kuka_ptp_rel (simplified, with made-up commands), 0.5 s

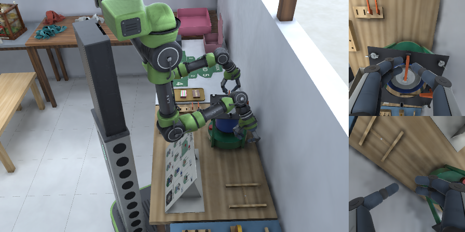R joints 0 -3 105 -37 -86 -115, 470 -288 232, 0 0 -100, -37 93 0, 30, tips 0 -24 129, 12 23 131, -12 23 131. L joints -19 16 91 6 -70 169, 588 41 284, -3 4 -100, 87 -48 -4, 17, tips 0 18 145, 12 -16 147, -12 -16 146. Torso joints 837. Base. Camera -277 -1128 1327, 31 70 -65, 90 -43 -4

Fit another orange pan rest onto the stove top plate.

R: PTP_REL {A1 0.03, A2 -0.04, A3 -0.01, A4 0.00, A5 0.06, A6 0.00}
R: GRIP(30.1)
L: PTP_REL {A1 3.91, A2 -1.80, A3 6.94, A4 8.75, A5 -8.84, A6 -16.45}
L: GRIP(17.3)
L: SET_thumb({thumb_x 0.0, thumb_y -1.1, thumb_z 0.1})
L: SET_index({index_x 0.0, index_y 1.2, index_z -0.5})
L: SET_middle({middle_x 0.0, middle_y 1.2, middle_z 0.0})
